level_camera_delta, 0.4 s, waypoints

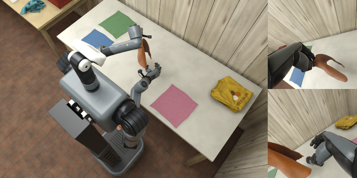R 75 1180 757, -13 43 90, 99 1 14, 41, tips 17 18 123, 26 75 125, 6 76 125, -15 76 121. L -8 1064 893, -1 100 0, -9 0 -100, 0, tips 16 -44 121, 25 -59 125, 6 -62 126, -13 -52 121. Base. Camera 2230, -4 90 44, 100 4 0

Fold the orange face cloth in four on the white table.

Rt500500500i500500500m500500500r500499500 L500500500500500500499t506472484i498521490m500515493r500500500 B500500500
